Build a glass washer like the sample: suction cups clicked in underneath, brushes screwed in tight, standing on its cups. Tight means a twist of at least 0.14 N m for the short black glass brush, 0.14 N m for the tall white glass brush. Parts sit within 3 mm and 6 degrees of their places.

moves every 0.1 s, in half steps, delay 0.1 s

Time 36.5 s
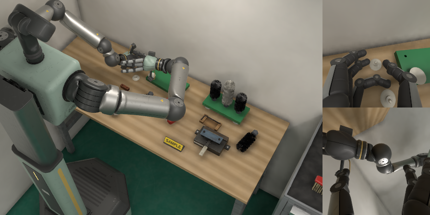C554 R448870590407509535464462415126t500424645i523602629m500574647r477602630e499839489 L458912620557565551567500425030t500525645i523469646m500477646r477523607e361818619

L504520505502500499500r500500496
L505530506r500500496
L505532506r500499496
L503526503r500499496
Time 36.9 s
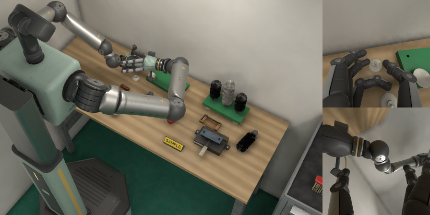C554 R448870590407509535464462415126t500424645i523602629m500574647r477602630e499839489 L460916621557564552567500425030t500525645i523469646m500477646r477523602e363820618

L500516500r500499496
L497506500
Lr500500499
hold
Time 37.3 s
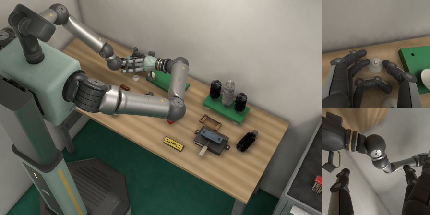C554 R448870590407509535464462415126t500424645i523602629m500574647r477602630e499839489 L460920621557564551567500425030t500525645i523469646m500477646r477522597e365822616

hold
Lt500490500m500506501
Lm500512496
Lm500513496
Lm500513495
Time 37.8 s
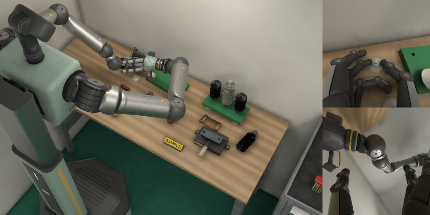C554 R448870590407509535464462415126t500424645i523602629m500574647r477602630e499839489 L460920621557564551567500425015t500518645i523469646m500485645r477522597e365822616

Lt500497500m500511496
Lt500494499m500512494
Lt500491498m500512494
Lt500488496
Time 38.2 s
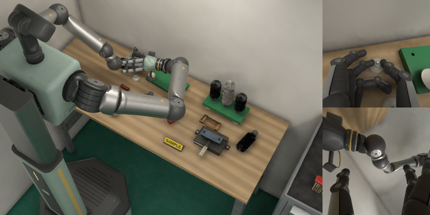C554 R448870590407509535464462415126t500424645i523602629m500574647r477602630e499839489 L460920621557564551567500425011t500518646i523469646m500490643r477522597e365822616

Lt500486495
Lt500484493
hold
hold
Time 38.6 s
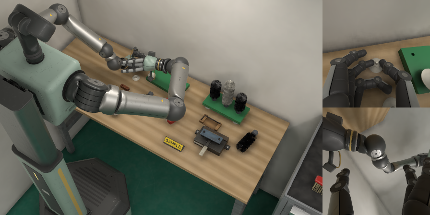C554 R448870590407509535464462415126t500424645i523602629m500574647r477602630e499839489 L460920621557564551567500425010t500515645i523469646m500488643r477522597e365822616

R503500495512500495500t500503500m500497500 L497472497t500499499m500510496
R512504490526500491500t500507500m500493500 L496444493496498498500
R520508486540502488500t500510500m500491500 L495418488479490494500
R526510484548502486500t500511499m500490499 L495406481461480488500t500496499
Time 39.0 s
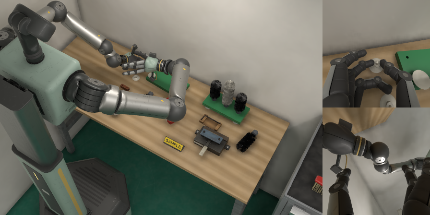C554 R451871588407508536463475411121t500429645i523602629m500568647r477602630e500839488 L460913620557565550568497426011t500517645i523469646m500489643r477522597e363819618

R529510484553502485500t500509499m500490499 L493402479449474485500t500492498
R527510486554502484500t500508499m500490499 L492406478443470485500
R527510486554502484500t500506500m500490500 L492414475439464486500
R526510484554502484500t500506500m500490500 L493422472436460488500
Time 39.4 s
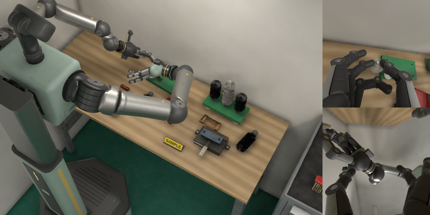C554 R457874585408503540461516409097t500440645i523602629m500555646r477602630e501837484 L459892616556575535578465449011t500517646i523469646m500489643r477522597e352817623

R526510484554502484500t500507500m500489499 L493432469434458492500
R524510485554502484500t500508500m500489494 L492442468432456496500
R521508488554500484500t500509500m500488490 L493452467429452499500e503496500
R518508490554500484500t500509499m500495494 L493462467429450502500e506500498
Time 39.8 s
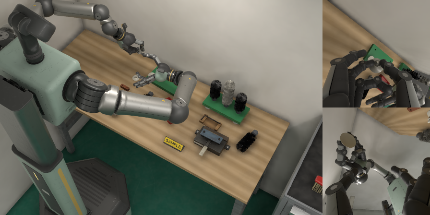C554 R464876582409497541464556425076t500447645i523602629m500541643r477602630e502835483 L458878609553584512585447499011t500517646i523469646m500489643r477522597e350817624

R512506493554502484500t500509496m500497495 L492474465430450506500
R505506493553502485500t500509493 L492484465431450510500
R494504499538502489500t500508490 L492492465432450515500e506502498
R485500504519502495500t500504500i500499501m500496498 L492502462433450519500e507504496
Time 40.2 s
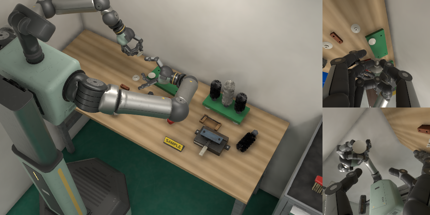C554 R466878581409492540472584453060t500458641i523602629m500536637r477602630e502834484 L457873601548587486577467555011t500517646i523469646m500489643r477522597e350818624

Rt500498501i500501500m500500499 L491508464434450523500e509508495
R493498501t500501497m500501500 L491514461434452526500e505506496
R497496500500500500500t500501499i500499501m500498500 L491514461435454528500e507510496
Rt500500498i500499500m500501501 L489512462439458530500e506524492
